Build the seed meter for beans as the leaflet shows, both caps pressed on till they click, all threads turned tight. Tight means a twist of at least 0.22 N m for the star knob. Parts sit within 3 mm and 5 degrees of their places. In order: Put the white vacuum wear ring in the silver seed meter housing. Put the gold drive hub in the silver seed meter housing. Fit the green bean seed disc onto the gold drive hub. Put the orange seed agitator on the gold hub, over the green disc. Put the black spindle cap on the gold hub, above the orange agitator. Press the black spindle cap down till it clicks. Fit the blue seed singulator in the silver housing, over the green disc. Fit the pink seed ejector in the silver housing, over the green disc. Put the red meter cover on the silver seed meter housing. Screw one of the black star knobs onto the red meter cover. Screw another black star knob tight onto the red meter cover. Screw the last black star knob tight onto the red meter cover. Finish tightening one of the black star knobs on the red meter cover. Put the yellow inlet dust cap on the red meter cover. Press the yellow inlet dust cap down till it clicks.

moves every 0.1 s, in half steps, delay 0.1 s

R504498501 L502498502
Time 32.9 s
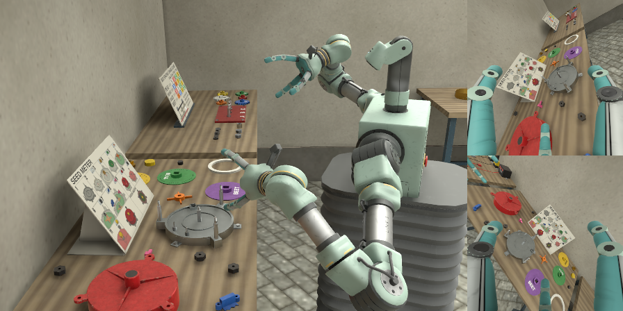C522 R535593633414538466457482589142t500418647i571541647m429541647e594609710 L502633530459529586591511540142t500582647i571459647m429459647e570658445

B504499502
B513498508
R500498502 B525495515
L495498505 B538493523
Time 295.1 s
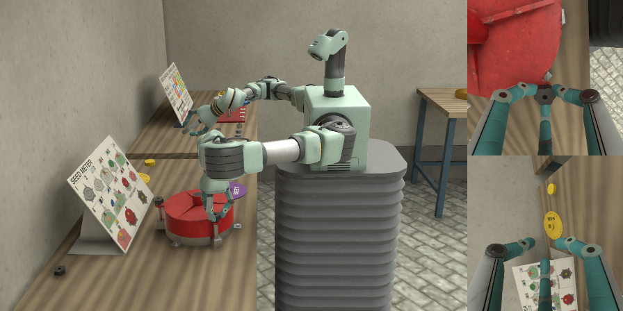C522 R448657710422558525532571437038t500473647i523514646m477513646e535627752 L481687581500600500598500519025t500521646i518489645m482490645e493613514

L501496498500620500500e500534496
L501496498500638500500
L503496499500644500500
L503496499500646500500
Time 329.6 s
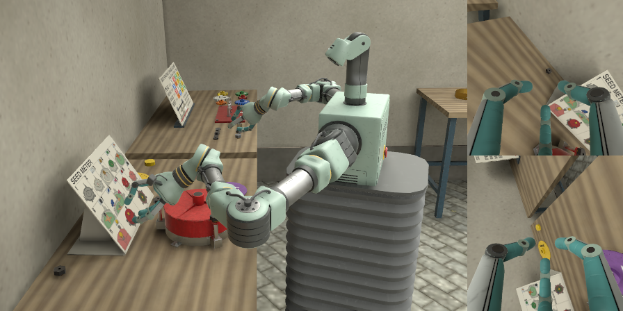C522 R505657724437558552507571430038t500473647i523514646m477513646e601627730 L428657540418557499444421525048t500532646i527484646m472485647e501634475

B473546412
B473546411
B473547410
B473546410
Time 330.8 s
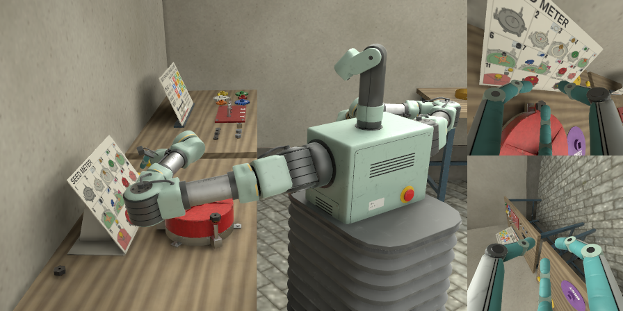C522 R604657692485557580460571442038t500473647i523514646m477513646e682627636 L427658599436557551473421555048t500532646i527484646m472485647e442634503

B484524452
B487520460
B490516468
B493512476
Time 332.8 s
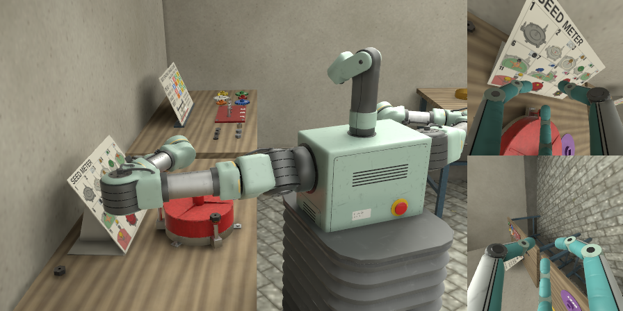C522 R620657677496557582452571448038t500473647i523514646m477513646e690627610 L416658580431557545456418536048t500532646i527484646m472485647e436619487

L398506387521450488500
L391516395524450488500
L387530402525452487500
L386550413524452482500e514484470
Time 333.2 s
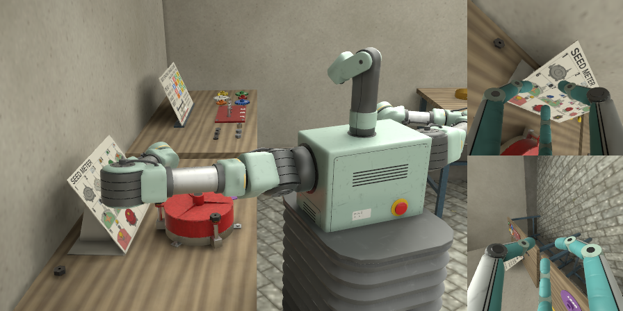C522 R620657677496558582452571448038t500473647i523514646m477513646e690627610 L400660564425558533443419514048t500532646i527484646m472485647e440610476

L389568423524454475500e505502488
L395584437518454459500
L401592447514454442500
L409596456508454425500
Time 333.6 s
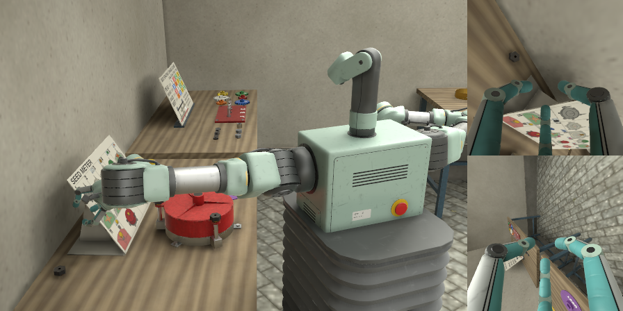C522 R620657677496558582452571448038t500473647i523514646m477513646e690628610 L383672553430568521430430490048t500532646i527484646m472485647e440611475

L416596466506454420500
L427588475504458424500
L436578480503460432500
L445570484501464439500
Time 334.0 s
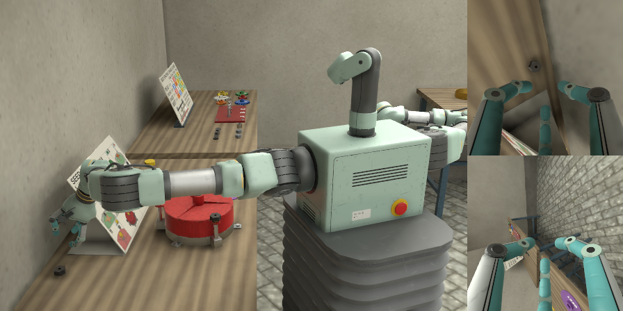C522 R620657677496558582452571448038t500473647i523514646m477513646e690628610 L372687548458590510412462471048t500532646i527484646m472485647e436619486

L454560486499468449500
L461550488498474457500
L468542490497478466500
L479528491498484476500
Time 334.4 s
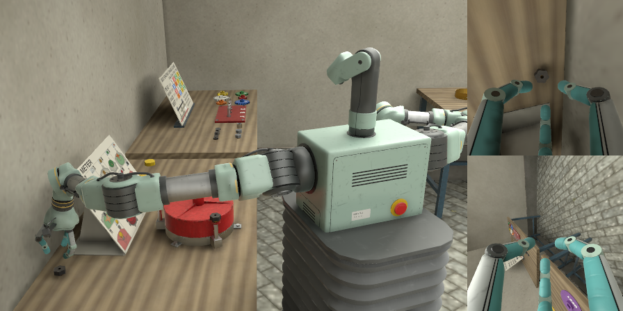C522 R620657677496558582452571448038t500473647i523514646m477513646e690628610 L365696547481598505411484458048t500532646i527484646m472485647e433630502

L492516494
hold
hold
hold
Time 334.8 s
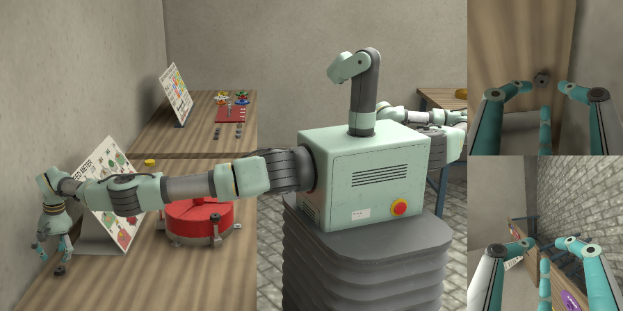C522 R620657677496558582452571448038t500473647i523514646m477513646e690627610 L364698546487599503412490454048t500532646i527484646m472485647e433633510

hold
hold
hold
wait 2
L504494499
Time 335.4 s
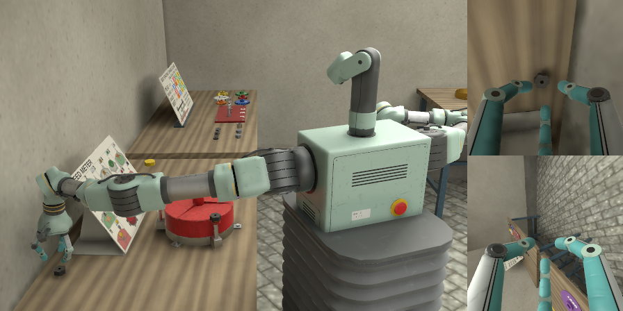C522 R620657677496558582452571448038t500473647i523514646m477513646e690628610 L364698546487599503412490454048t500532646i527484646m472485647e433633510

hold
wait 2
L503516497498514501500
L503534497496526501500
L503554497494538502500
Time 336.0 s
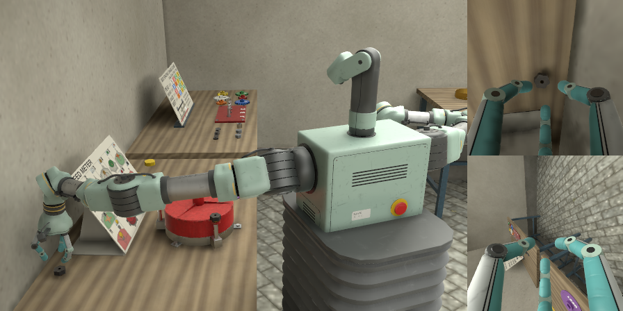C522 R620657677496558582452571448038t500473647i523514646m477513646e690627610 L364700546487599503410489458048t500532646i527484646m472485647e433634510

L504560499494538502500
L503556497496530501500
L504544499
L503528497
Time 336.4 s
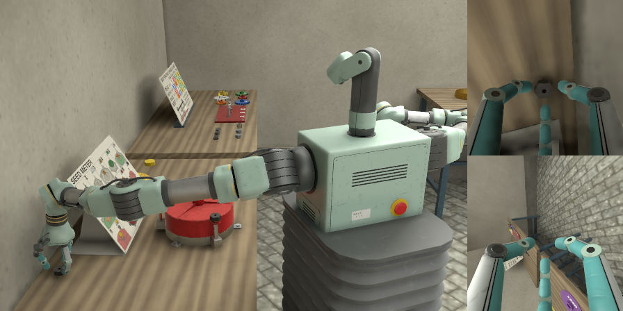C522 R620657677496558582452571448038t500473647i523514646m477513646e690628610 L364709546487599503404488474048t500532646i527484646m472485647e434638513

hold
hold
Lt500496500i497502500m504501500
Lt500488500i491506500m511505500
